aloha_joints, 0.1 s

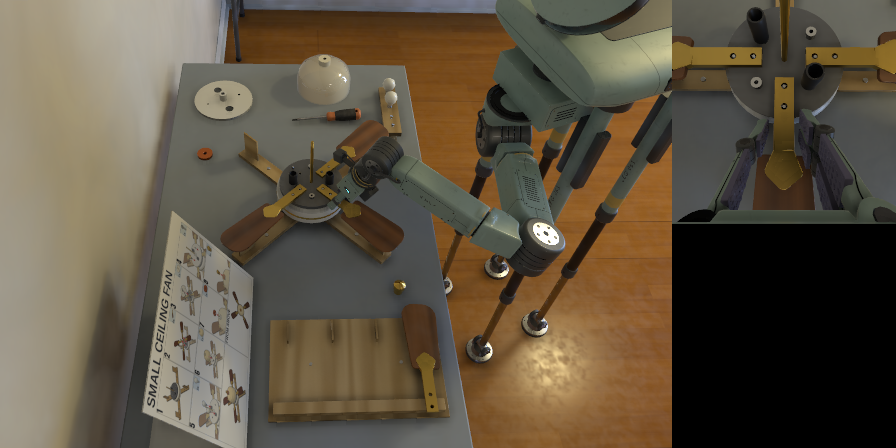R joints -72 93 75 128 75 75 8, 634 -42 882, 18 -38 -91, -91 -42 0, 37. Torso joints 586. Base. Camera 1072 823 2042, -27 -54 -79, -92 39 5
[-1.255, 1.632, 1.305, 2.228, 1.300, 1.307, 0.138, 0.31, 0.586, 0.000, 0.000, 0.000]

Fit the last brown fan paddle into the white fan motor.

[-1.261, 1.656, 1.256, 2.216, 1.265, 1.334, 0.148, 0.31, 0.586, 0.000, 0.000, 0.000]
